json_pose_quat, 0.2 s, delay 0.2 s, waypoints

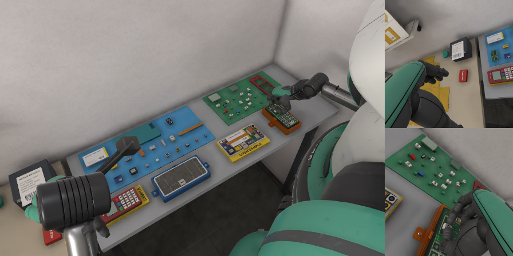R 285 -455 48, 0 0 -100, 91 -42 0, 0, tips 18 35 106, 19 56 108, 7 45 63, -10 43 56, -22 41 51. L 415 274 340, 0 0 -100, -100 0 0, 96, tips 15 12 123, 21 -106 124, 4 -106 125, -12 -107 122, -28 -104 102. Base. Camera 116 328 812, 39 -53 -75, -83 -56 -3
{"right": {"position": [0.285, -0.455, 0.048], "rotation": [0.000, -0.842, -0.539, -0.003], "gripper": 0.000, "thumb": [0.018, 0.035, 0.106], "index": [0.019, 0.056, 0.108], "middle": [0.007, 0.045, 0.063], "ring": [-0.010, 0.043, 0.056], "little": [-0.022, 0.041, 0.051]}, "left": {"position": [0.415, 0.274, 0.340], "rotation": [0.000, 0.707, -0.707, 0.000], "gripper": 0.096, "thumb": [0.015, 0.012, 0.123], "index": [0.021, -0.106, 0.124], "middle": [0.004, -0.106, 0.125], "ring": [-0.012, -0.107, 0.122], "little": [-0.028, -0.104, 0.102]}, "base": [0.000, 0.000, 0.000]}

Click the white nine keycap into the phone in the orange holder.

{"right": {"position": [0.220, -0.470, 0.038], "rotation": [0.003, -0.844, -0.536, 0.000], "thumb": [0.018, 0.041, 0.104], "index": [0.020, 0.052, 0.106], "little": [-0.021, 0.041, 0.051]}}
